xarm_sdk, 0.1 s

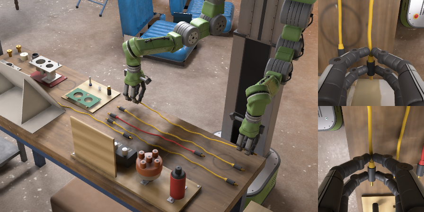R 531 -297 45, 1 3 -100, 100 -2 0, 0, tips 18 -7 147, 18 9 147, -18 13 146, -18 -11 145. L 540 257 50, 2 -3 -100, -100 1 -2, 0, tips 18 7 147, 18 -10 147, -18 -12 145, -18 12 145. Base. Camera 1765 708 1192, -65 -46 -60, -59 81 1
right.set_servo_cartesian([531.3, -296.5, 45.0, 179.7, -1.6, 88.9])
right.set_gripper_position(3)
right.move_thumb(18.5, -7.1, 147.0)
right.move_index(18.4, 9.3, 147.3)
right.move_middle(-18.4, 13.1, 145.7)
right.move_ring(-18.4, -11.0, 145.1)
left.set_servo_cartesian([539.5, 256.5, 50.3, -179.1, -1.8, -90.5])
left.set_gripper_position(2)
left.move_thumb(18.3, 6.8, 147.2)
left.move_index(18.4, -9.5, 147.5)
left.move_middle(-18.4, -11.7, 145.1)
left.move_ring(-18.4, 12.2, 144.9)
base.move(0.0, 0.0, 0.0)

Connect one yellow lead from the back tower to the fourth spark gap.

right.set_servo_cartesian([540.0, -296.4, 92.5, 176.4, -6.0, 85.6])
right.move_thumb(18.4, 31.7, 116.4)
right.move_index(18.4, -42.6, 98.7)
right.move_middle(-18.4, -36.8, 103.9)
right.move_ring(-18.4, 36.6, 104.6)
left.set_servo_cartesian([555.9, 254.9, 105.8, -176.4, -6.0, -87.7])
left.set_gripper_position(1)
left.move_thumb(18.4, -32.5, 116.6)
left.move_index(18.4, 43.3, 98.7)
left.move_middle(-18.4, 35.7, 106.2)
left.move_ring(-18.4, -34.5, 106.9)
base.move(-0.1, 0.0, 0.0)
